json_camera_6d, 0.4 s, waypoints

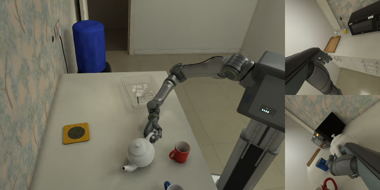R 100 243 1147, 58 61 -55, -81 39 -43, 0, tips 41 78 121, 26 54 78, 7 50 76, -12 40 62, -26 44 65. L 786 247 514, -6 79 61, 59 -47 66, 114, tips 18 13 147, 25 -124 148, 5 -124 149, -15 -125 145, -33 -123 122. Camera 994, 6 -79 -61
{"right": {"position": [0.100, 0.243, 1.147], "rotation": [0.050, -0.693, -0.719, -0.815, 0.388, -0.431], "gripper": 0.000, "thumb": [0.041, 0.078, 0.121], "index": [0.026, 0.054, 0.078], "middle": [0.007, 0.050, 0.076], "ring": [-0.012, 0.040, 0.062], "little": [-0.026, 0.044, 0.065]}, "left": {"position": [0.786, 0.247, 0.514], "rotation": [-0.802, -0.401, 0.442, 0.594, -0.466, 0.656], "gripper": 0.114, "thumb": [0.018, 0.013, 0.147], "index": [0.025, -0.124, 0.148], "middle": [0.005, -0.124, 0.149], "ring": [-0.015, -0.125, 0.145], "little": [-0.033, -0.123, 0.122]}}

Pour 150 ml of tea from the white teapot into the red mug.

{"right": {"position": [0.099, 0.211, 1.132], "rotation": [0.176, -0.713, -0.679, -0.651, 0.433, -0.624], "gripper": 0.000, "thumb": [0.041, 0.078, 0.121], "index": [0.023, 0.051, 0.076], "middle": [0.008, 0.044, 0.066], "ring": [-0.012, 0.047, 0.075], "little": [-0.026, 0.045, 0.065]}, "left": {"position": [0.787, 0.247, 0.514], "rotation": [-0.802, -0.402, 0.441, 0.594, -0.465, 0.657], "gripper": 0.114, "thumb": [0.018, 0.013, 0.147], "index": [0.025, -0.124, 0.148], "middle": [0.005, -0.124, 0.149], "ring": [-0.015, -0.125, 0.145], "little": [-0.033, -0.123, 0.122]}}
